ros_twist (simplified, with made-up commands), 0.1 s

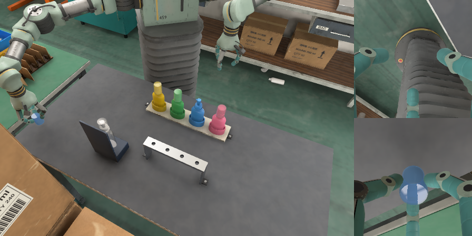R 395 -689 63, 0 0 -100, -20 -98 0, 31, tips 0 -23 146, 21 12 146, -21 12 146. L 387 178 205, 0 0 -100, 69 -73 0, 70, tips 0 43 147, 37 -21 147, -37 -22 147. Base. Camera 1153 -241 861, -60 16 -79, 24 97 1

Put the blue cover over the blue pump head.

right_twist: {linear: {x: 0.040, y: 0.198, z: 0.144}, angular: {x: 0.00, y: 0.00, z: 0.00}}
right_gripper: {position: 0.016}
right_thumb: {thumb_x: 0.000, thumb_y: 0.000, thumb_z: 0.000}
right_index: {index_x: 0.000, index_y: 0.000, index_z: 0.000}
right_middle: {middle_x: -0.012, middle_y: 0.006, middle_z: 0.009}
left_twist: {linear: {x: 0.000, y: 0.000, z: 0.000}, angular: {x: 0.00, y: 0.00, z: 0.00}}
left_gripper: {position: 0.070}
left_thumb: {thumb_x: 0.000, thumb_y: 0.000, thumb_z: 0.000}
left_index: {index_x: 0.000, index_y: 0.000, index_z: 0.000}
left_middle: {middle_x: 0.000, middle_y: 0.000, middle_z: 0.000}
cmd_vel: {linear: {x: 0.000, y: 0.000}, angular: {z: 0.00}}
